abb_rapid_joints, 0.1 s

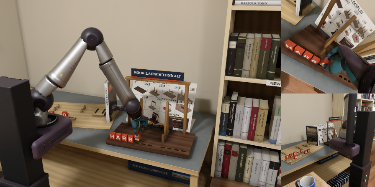R joints 50 44 -10 109 83 39 -132, 382 -326 95, 0 1 -100, 100 5 0, 11, tips 15 33 124, 24 59 125, 6 59 125, -10 42 56, -22 42 51. Torso joints 796. Base. Camera -788 -826 802, 86 35 -36, 38 -93 -1
MoveAbsJ [50.5,44.4,-10.3,108.6,82.7,38.7,-132.4], vmax, fine, tool0;
g_MoveTo 10.6;
Set_thumb [15.2,33.3,123.8];
Set_index [23.6,59.0,125.3];
Set_middle [6.2,58.8,125.0];
Set_ring [-10.4,42.2,56.2];
Set_little [-22.0,41.8,50.7];
Set_torso [795.6];
Set_base [0.0,0.0,0.0];

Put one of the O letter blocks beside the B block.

MoveAbsJ [51.2,46.3,-9.4,108.2,85.0,38.0,-135.2], vmax, fine, tool0;
g_MoveTo 0.0;
Set_thumb [17.3,51.5,117.8];
Set_index [21.8,48.5,121.4];
Set_middle [5.4,49.5,120.9];
Set_ring [-10.6,42.4,56.1];
Set_little [-21.5,41.8,50.5];
Set_base [-0.1,0.0,0.0];
